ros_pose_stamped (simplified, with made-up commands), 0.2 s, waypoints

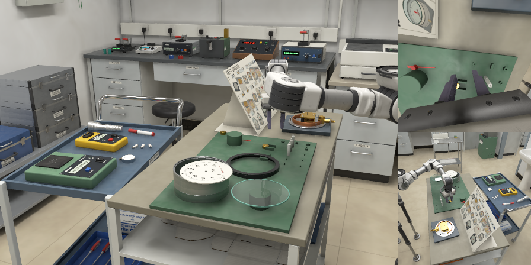R 632 -154 83, 0 0 -100, -94 -34 0, 36. Base. Camera 341 1399 632, 34 -87 -35, -93 -36 -2
pose: {position: {x: 0.6318, y: -0.1542, z: 0.0829}, orientation: {x: 0.820, y: -0.573, z: 0.000, w: 0.001}}
gripper: {position: 0.0362}
base: {forward: 0.0000, left: 0.0000, turn_left: 0.000}

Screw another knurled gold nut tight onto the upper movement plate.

pose: {position: {x: 0.6507, y: -0.1030, z: 0.0709}, orientation: {x: 0.735, y: -0.678, z: 0.000, w: 0.002}}
